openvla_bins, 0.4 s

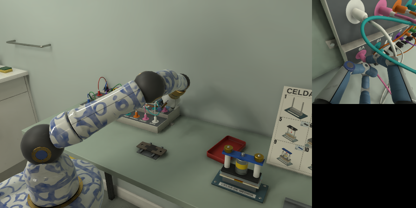R 47 18 1282, -23 43 87, -33 -88 34, 16, tips 0 22 115, 9 8 139, -8 10 140. Base. Camera 626, -5 -91 -41

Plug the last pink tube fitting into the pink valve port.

127 124 128 128 128 128 0 128 128 128 128 128 128 128 128 128 128 128 128
